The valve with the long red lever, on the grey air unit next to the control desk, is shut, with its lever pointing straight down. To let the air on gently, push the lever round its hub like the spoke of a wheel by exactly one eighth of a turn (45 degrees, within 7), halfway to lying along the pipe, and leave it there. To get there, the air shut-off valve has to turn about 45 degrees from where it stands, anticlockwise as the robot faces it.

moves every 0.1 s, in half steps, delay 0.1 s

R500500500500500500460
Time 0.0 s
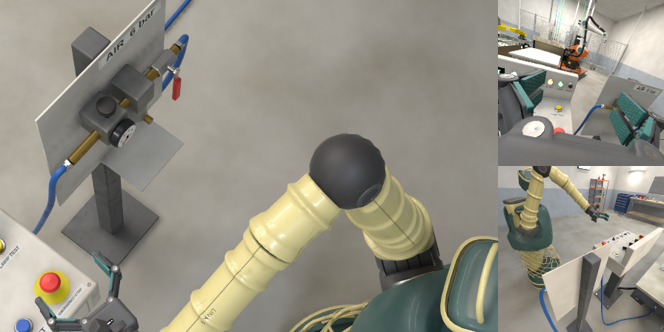C567 R459852339432507573573497569112e568776364

R510506516497500499460
R522518539494498494460
R533528565492498490460e518490570
R540534579490498489460e520490588
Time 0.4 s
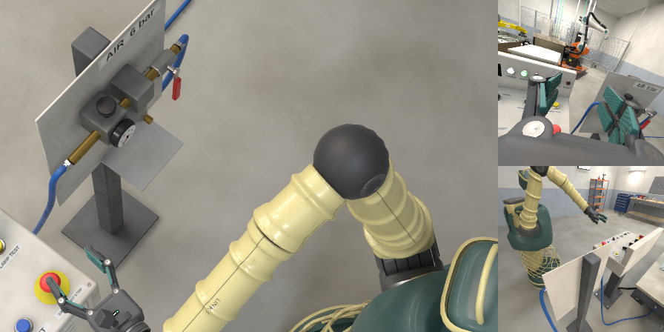C567 R462855344431511572572497569062e569775368

R544538584487496487460e527492596
R546538584487496487460e530494598
R546538584489498487476e530500600
R544538584489498487500e533506601
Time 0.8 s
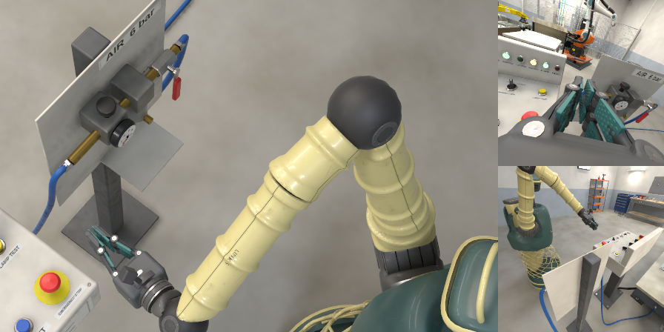C567 R472863363431523568570497572003e575773388

R544538584487498487500e535510602
R546536584487498487500e540514605
R541534575490498489500e536516593
R534528560492498490500e532516576
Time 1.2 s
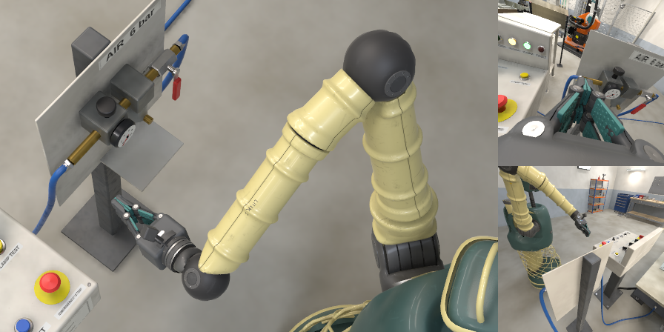C567 R481871381432535564568497573000e583775411

R528522550493500492500e527520573
R526522546494500494500e512544602
R525522548494500494500e499572632
R521522550493500492500e493590640
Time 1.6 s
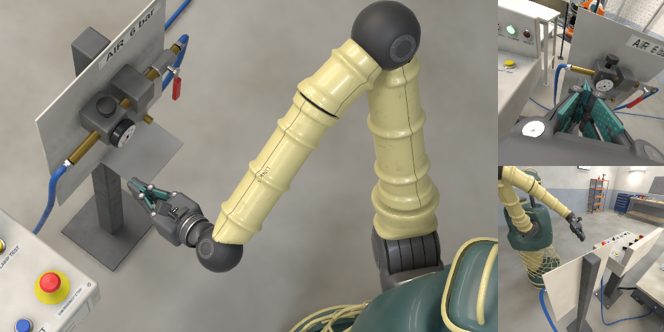C567 R488876392433542561567497574000e588781430

R521522543494498494500e496600635
R524520540495498493500e498610628
R523520543495500493500e499618621
R522520545494500494500e502626611
